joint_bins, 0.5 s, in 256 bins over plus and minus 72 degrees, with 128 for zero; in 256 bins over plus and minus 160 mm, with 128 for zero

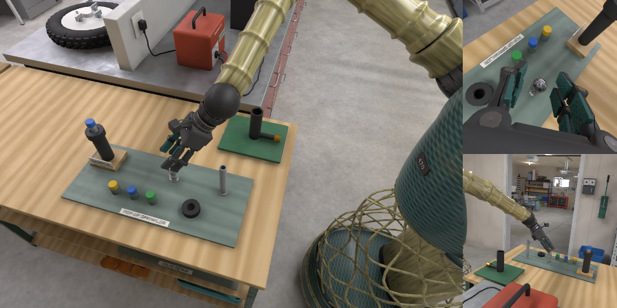R joints 117 26 53 105 65 42 76, 849 12 124, 60 21 -77, 33 -94 0, 50. Torso joints 624. Camera 631 469 734, 7 -63 -78, -99 -13 2

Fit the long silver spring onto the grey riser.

125 127 127 125 124 126 130 113 129
